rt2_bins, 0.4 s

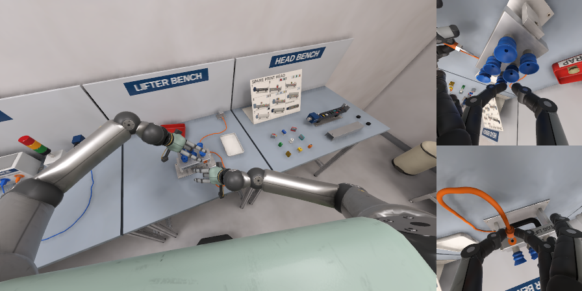R 467 -24 96, 57 33 -75, -20 95 26, 9, tips 0 -13 144, 23 77 145, 0 15 145, -23 77 145. L 582 72 179, 34 -41 -85, 71 70 -5, 7, tips 0 13 145, 23 -102 129, 0 -12 146, -23 -98 134. Base. Camera 129 -11 756, 60 -9 -79, -15 -99 0

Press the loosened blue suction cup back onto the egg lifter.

0 128 128 128 128 128 128 254 128 128 128 128 128 128 128 128 128 128 128 128 126 128 126 135 123 126 255 128 124 128 128 128 128 128 133 128 128 128 128 128 128 128
